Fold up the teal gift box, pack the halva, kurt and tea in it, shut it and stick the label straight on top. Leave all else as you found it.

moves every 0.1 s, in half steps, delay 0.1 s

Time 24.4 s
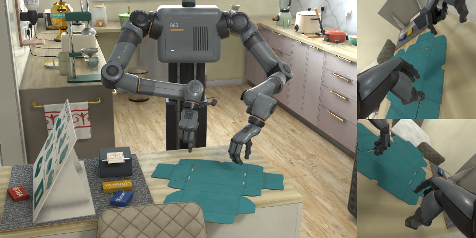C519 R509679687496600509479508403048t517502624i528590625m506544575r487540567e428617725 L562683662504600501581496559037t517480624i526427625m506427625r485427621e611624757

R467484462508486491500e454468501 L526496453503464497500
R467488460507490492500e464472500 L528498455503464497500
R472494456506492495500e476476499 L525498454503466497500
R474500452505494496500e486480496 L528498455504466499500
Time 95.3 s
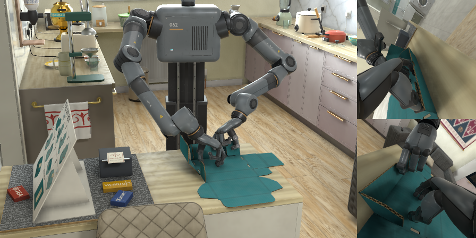C519 R530690667501600495599500517043t517517624i526577625m506577624r487540567e450598708 L552686688506594467592508539028t517484607i527423609m506456575r487460567e623619780

L540468470512474511500
Rt502502500 L529460479508480509500
L517454489502486506500
L507454497501484504500
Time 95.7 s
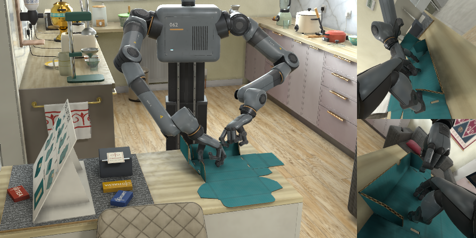C519 R530690667501600495599500517043t517517624i526577625m506577624r487540567e450598708 L558678685505596473585511552028t517485608i527423609m506456575r487460567e625616782

Rt502501500 L498462504502480506500
L493480511502474509500
L493496516503468510500
L492506519503466510500
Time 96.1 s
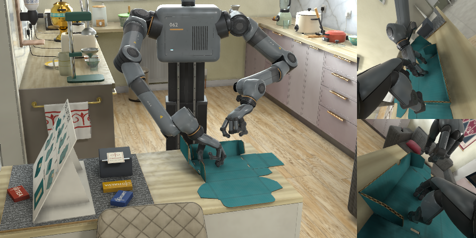C519 R530690667501600495598500517043t517517623i526577625m506577624r487540567e450598708 L556671689504597475571515569028t517485608i527423609m506456575r487460567e620622790

L491510518502464512500
L491510518502464512500
L492510519502464509500
Ri501512501 L489512519502464509500
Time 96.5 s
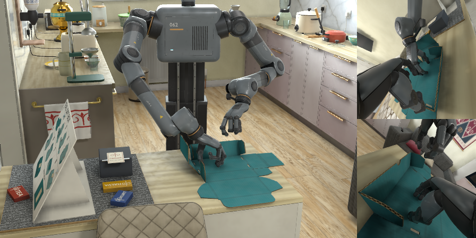C519 R530690667501600495599500517043t517517623i526576625m506577624r487540567e450598708 L554672695502597477548519586028t517485608i527423609m506456575r487460567e606631804

L489512519502466512500
L491514518502466512500
L491518515502464509500
L492528512502464509500
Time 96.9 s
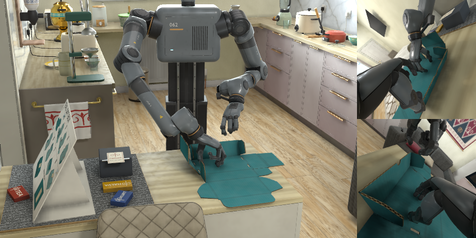C519 R530690667501600495599499517043t517517623i526576625m506577624r487540567e450598708 L551674700501598478521521595028t517485608i527423609m506456575r487460567e588636815

Rt502501501 L493540503501466507500
L497554484501466504500e436514500
L501560466501468502500e469518471
Ri501512501 L505536452500478500500e496520454
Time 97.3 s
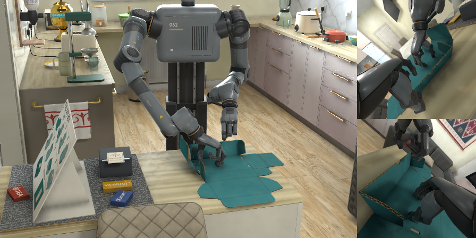C519 R530690667501600495599500517043t517518624i526577625m506577624r487540567e450598708 L549684699503598479495521598028t517485608i527423609m506456575r487460567e574639816

Rt502500500 L507506445500486500500e513520446
Rt502500500 L510492443500490500500e520518442
Rt502500500 L510490446500492500500e510514448
L508494465501494502500t500499500e499508470
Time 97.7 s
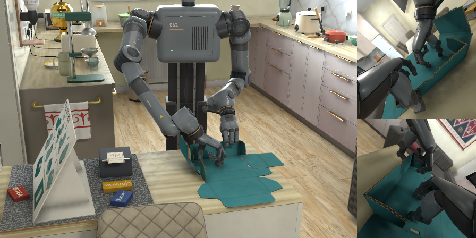C519 R530690667501600495599500517043t517517624i526576625m506577624r487540567e450598708 L551683688505598479486522597029t517485608i527423609m506456575r487460567e577643805

L503500485t500499500
Ri501513501 L502502490500500500500
Rt502500500
Ri501513501 L503502495
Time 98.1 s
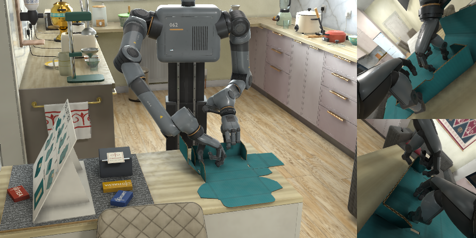C519 R530690667501600495599499517043t517517624i526576625m506577624r487540567e450598708 L551683687505598479485521597029t517485608i527423609m506456575r487460567e576643804

L503492510500504500500
Ri501514501 L507480525500508500500t500498499
L517470517503514500500
L527462501503520500500t500500499
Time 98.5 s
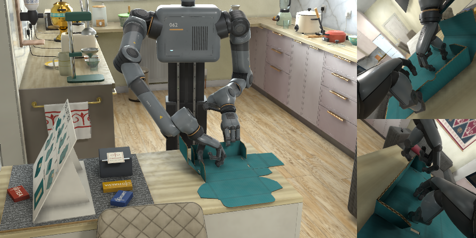C519 R530690667502600495599499517043t517517623i526577625m506577624r487540567e450598708 L552678691504598479491521597027t517484608i527423609m506456575r487460567e580641808

L537464485502526499500t500501500
Rt502499501 L542474476503530497500
L548488464503532495500
Ri501514500 L553500457505534493500
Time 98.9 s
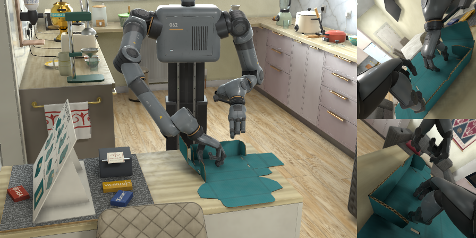C519 R530690667502600495599499517043t517517624i526576625m506577624r487540567e450598708 L560672688502598479513520597028t517484608i527423609m506456575r487460567e597637803

L556506455505534493500
L558508454505534493500
L555508453505534493500
L553508455505534493500
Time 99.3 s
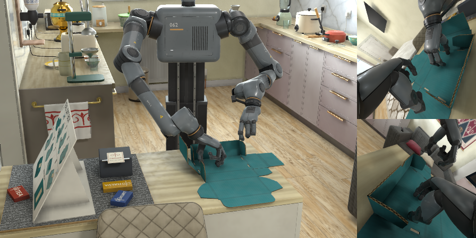C519 R530690667501600495599500517043t517517624i526577625m506577624r487540567e450598708 L572672679503598482540516590028t517484608i527423609m506456575r487460567e616626791

L555510456505534493500
L555512453505534493500
L550528444503528495500
L544550436503522497500
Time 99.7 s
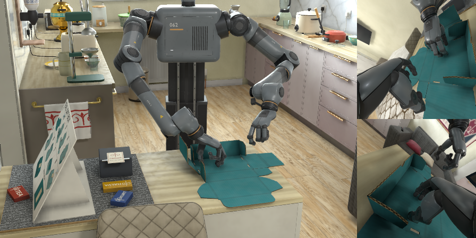C519 R530690667501600495599500517043t517517624i526577625m506577624r487540567e450598708 L582674671504598483560511580028t517484608i527423609m506456575r487460567e627612777

Ri501515500 L528568433503512497500
Rt502498500i501515501 L515574436
L507552461
L503522485
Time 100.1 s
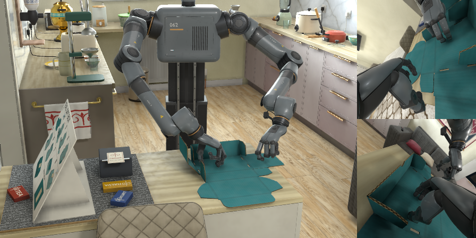C519 R531690667501600495599500517044t517517624i526577624m506577624r487540567e450598708 L587687659504599484566509575028t517484608i527423609m506456575r487460567e623615764

hold
Rt501498500
hold
hold
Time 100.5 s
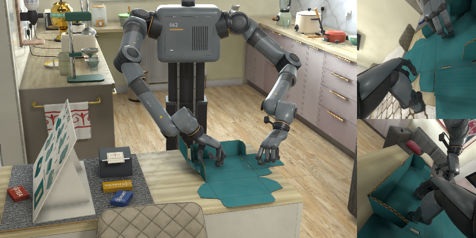C519 R531690667502600495599499517044t517516623i526577625m506577624r487540567e450598708 L587688659504599484566509575028t517484608i527423609m506456575r487460567e623615764

L501506494
Rt501499501 L501508494
hold
Ri501514500
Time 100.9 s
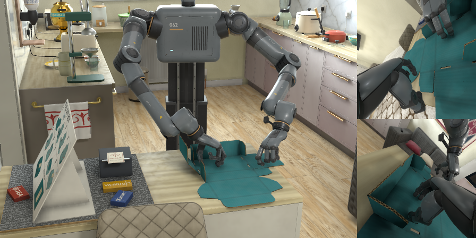C519 R530690667502600495599499517044t517517623i526577625m506577624r487540567e450598708 L587688659504599484566509575028t517484608i527423609m506456575r487460567e622615764

hold
hold
L503518495
L502530496
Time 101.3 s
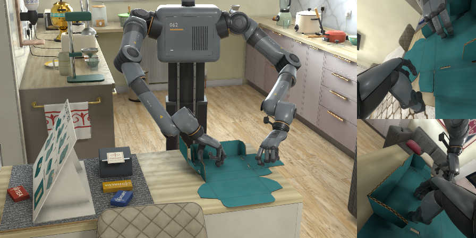C519 R530690667501600495599500517044t517517624i526577624m506577624r487540567e450598708 L587689659505599484566509575028t517484608i527423609m506456575r487460567e622616764

Rt500498501 L500534497
L503532497
L505532496
L501530494
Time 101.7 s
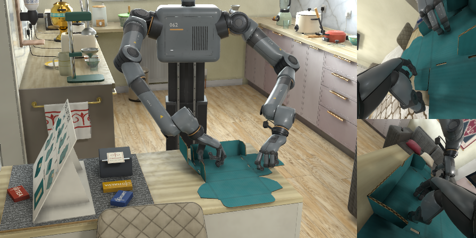C519 R530690667501600495599500517043t517517624i526577624m506577624r487540567e450598707 L587695660504599484566509575028t517484608i527423609m506456575r487460567e620618764

L497520493
Rt500497500 L491520492501500502500
R498536501 L487520490
L488520492
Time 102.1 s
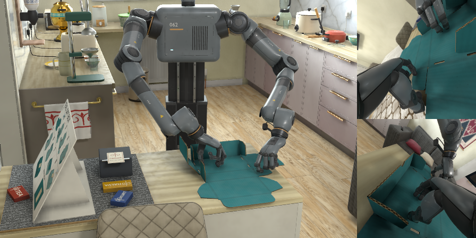C519 R531690667501600494599500517043t517517624i526577624m506577624r487540567e450598707 L586695659505599484565509575028t516484607i527423609m506456575r487460567e619619763

L489520493
Ri501513501 L489520493t503500501
hold
hold
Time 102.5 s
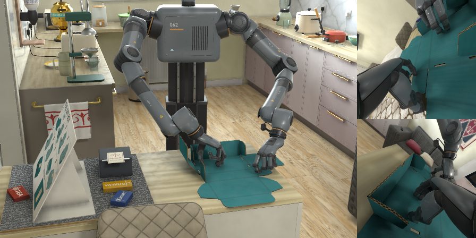C519 R531690667501600494599500517044t517517624i526577624m506577624r487540567e450598708 L585695658505599484566509575028t515485608i527424609m506456575r487460567e619619763

Lt504499501i500499501
Lt505499501
hold
L491520495
Ri501514501 Lt506499501
L491518495
L491516495
L491514495t507498500
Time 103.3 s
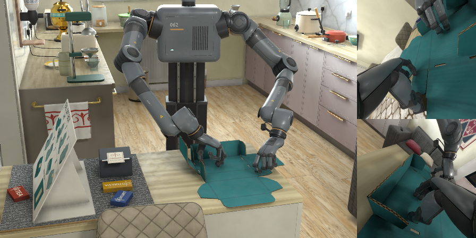C519 R531690667501600495599499517044t517516624i526576625m506577624r487540567e450598708 L585695658505599484566509575029t516485608i527423609m506456575r487460567e619619762

Rt501498500 L489512496
Ri501515501 L489510496i500499500
R498536501 L492508496498498504500
L490504498497498505500t507497500
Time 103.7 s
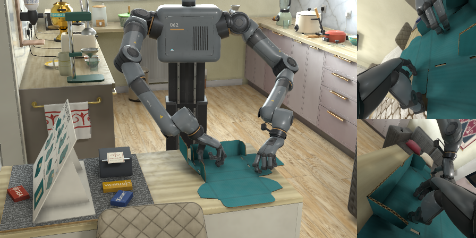C519 R531690667502600495599499517044t517516623i526576625m506577624r487540567e450598708 L585695658505598483566510575030t517485608i527422609m506456575r487460567e619619763

L490502498
L492500496498500507500i500501500
Rt501499500i502516500 L492498496495500507500t506496498
L491494495495498507500t505495498
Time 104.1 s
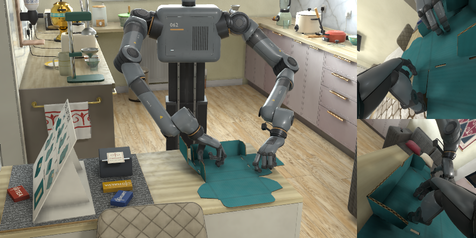C519 R531690667502600495599499517044t517516623i526576625m506577624r487540567e450598708 L584694659502598480566514574030t519486609i527423609m506456575r487460567e620618764

Rt501500501 L491492495497498505500
Lt503495498
Ri502516500 Lt503495498
L491504492500498503500t503495497
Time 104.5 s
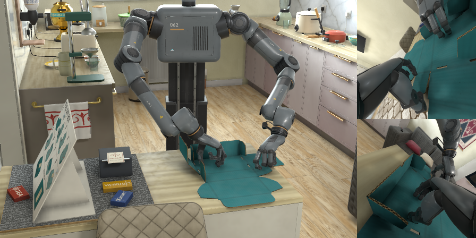C519 R531690667501600495599500517044t517516624i526576625m506577624r487540567e450598708 L584693659500598478565516574029t519485609i527423609m506456575r487460567e621618766

Ri502516500 L491504492t503495497
Lt502495497
hold
R497534500500500500500 Lt502497498
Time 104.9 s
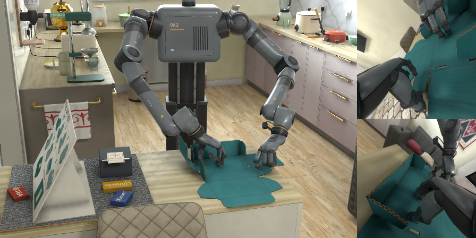C519 R531690667500600495599500517044t517516624i526576624m506577624r487540567e450598707 L585693659500598478565517574027t519483607i527423609m506456575r487460567e621618766

Ri502517501 L486498488498500504500t502498498
R496536501 L483486488495500509500
Rt500501500i501509500 L477476488494502512500t501498499
Rt500506499i500500499m500498500r500500499 L470476485496506511500t501499499
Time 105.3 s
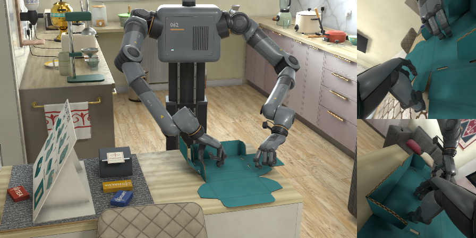C519 R531690667501600495599500517046t517516624i527580625m506577624r487540567e450598708 L583689659495597475565522573026t518483607i527423609m506456575r487460567e622617767

Rt500510498i500496499m500496499r500500497 L465480485498508510500
Rt500512499i500494500m500495499 L459484484498512510500
R496534501r500500497 L455490482499516511500
Rt501512499r500500497 L449498482497518513500t503499500
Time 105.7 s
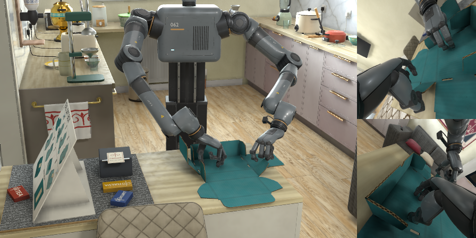C519 R531690667501600494599500516042t516517623i526579624m506572624r487540564e450598708 L577682658487596474570527566026t517482607i527423609m506456575r487460567e624614764

Rt501508499m500501500r500500497 L448506483496520514500
Rt501505499i500496500m500502500r500500497 L457500485491520515500t501501501
R496534501t501503500m500503501r500500497 L464506490491520515500t500501500
Rt501501500i500496500r500501499 L465516492492520512500t500501500
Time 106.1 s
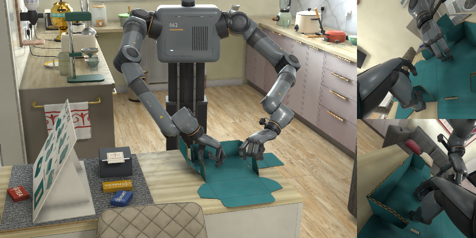C519 R531690667501600495599499516042t516518623i527580624m506573624r487540560e450598708 L566683656473592472576538553027t519483607i527423609m506456575r487460567e619618760

R496534501 L466528489492516506500t499501500
Rt501502500m500501500r500501502 L467536488496510498500
Rt501502501m500501500r500500503 L472542487501504492500t499502501
R493534501i500499501 L479546486507500484500
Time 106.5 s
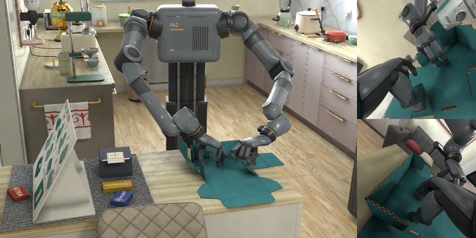C519 R531690667501600495599500516044t516517623i526579624m506575624r487541561e450598708 L559689654471591471580540545028t518484607i527423609m506456575r487460567e612623756

Rm500501500r500499502 L488538489507498484500t499501500
L495526494
hold
R492536499t501502500 L497522493
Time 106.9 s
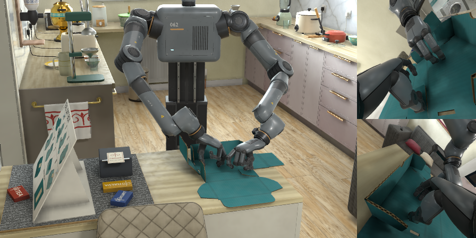C519 R531690667501600494599500516044t516516624i526578624m506576624r487540563e450598708 L558691654479594473582532547027t517484607i527423609m506456575r487460567e612621753

Rr500500501 Lt500502501
L498512494504500499500t500495501i500505500
Rt501501500 L502496496511500494500t500495500
Rr500500501 L508478494515500490500i500505499
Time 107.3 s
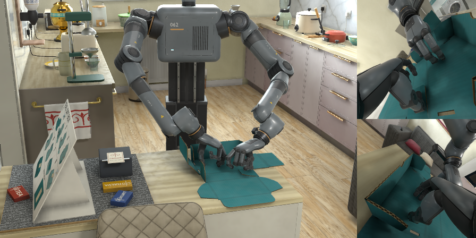C519 R531690667501600495599500516044t516517623i526578624m506576624r487540564e450598708 L558691654482596478583527548023t517481608i526427609m506456575r487460567e613620752

Rt501502500i500499500 L518468493517500486500t500497500i499505500
R493534501t501503500i500498500m500499500r500500499 L529478497517502486500t500498500i500505500
Rt501504500 L536494494516506487500t500498500i500505500
Ri500497500r500501498 L540504489513510487500t500498500i499505500
